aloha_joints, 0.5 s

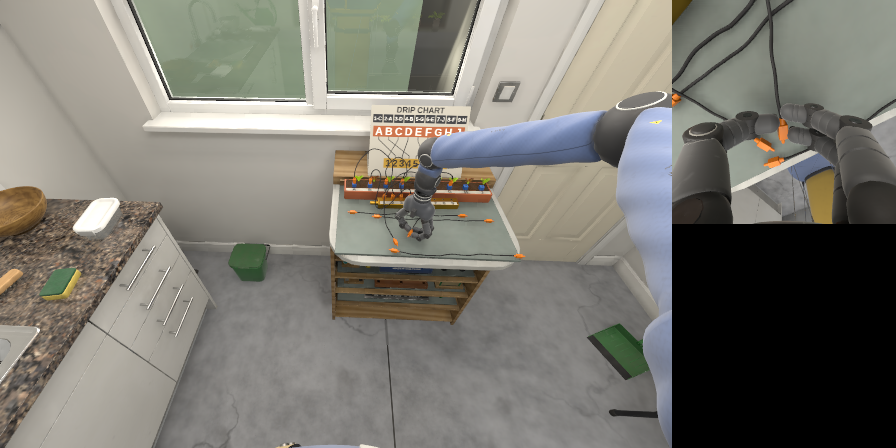R joints 89 30 -123 76 -56 6 -92, 873 -276 883, 1 0 -100, -63 -78 -1, 4, tips 0 -17 158, 15 5 160, -15 15 160. Torso joints 894. Base. Camera 139 -5 1709, 68 2 -73, 2 -100 0
[1.557, 0.527, -2.152, 1.332, -0.985, 0.110, -1.613, 0.03, 0.000, -0.017, 0.158, 0.015, 0.005, 0.160, -0.015, 0.015, 0.160, 0.894, 0.000, 0.000, 0.000]

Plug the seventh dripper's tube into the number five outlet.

[1.557, 0.527, -2.152, 1.332, -0.985, 0.110, -1.613, 0.00, 0.000, -0.009, 0.154, 0.015, -0.001, 0.156, -0.015, 0.008, 0.157, 0.894, 0.000, 0.000, 0.000]
